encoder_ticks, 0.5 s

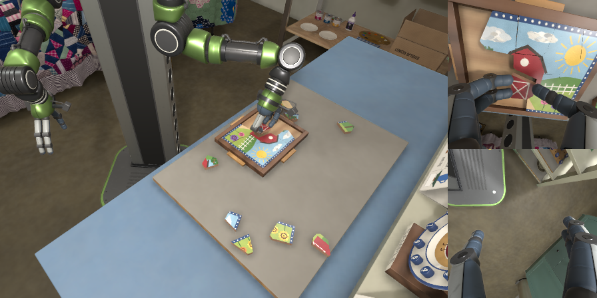R joints -8 -30 110 1 -106 1, 237 -196 794, 24 4 -97, 96 12 24, 126, tips 0 -75 146, 12 74 147, -12 74 147. L joints 78 -10 105 38 -109 73, 202 483 857, 0 -1 -100, 80 -60 0, 27, tips 0 23 129, 12 -22 131, -12 -22 131. Torso joints 726. Base. Camera 848 351 1496, -65 1 -76, -4 100 5
1954,1702,3302,2059,844,2061,126,0,-75,146,12,74,147,-12,74,147,2935,1929,3240,2483,803,2882,27,0,23,129,12,-22,131,-12,-22,131,726,0,0,2048

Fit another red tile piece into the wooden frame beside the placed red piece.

1954,1702,3302,2059,844,2061,126,0,-75,146,12,74,147,-12,74,147,2939,1932,3230,2480,807,2874,12,0,13,123,12,-13,127,-12,-13,127,726,0,0,2048
